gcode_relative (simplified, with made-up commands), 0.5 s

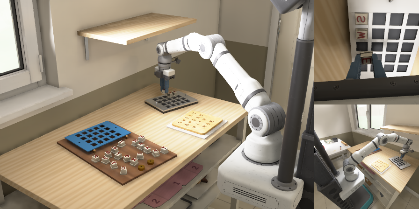R 709 -269 66, 0 0 -100, -97 25 0, 22. Base. Camera -370 1370 834, 52 -76 -40, -82 -57 0

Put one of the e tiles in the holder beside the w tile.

G91 G1 X3.9 Y-10.8 Z-3.9 A0.5 B-0.1 C-3.8 S0.0
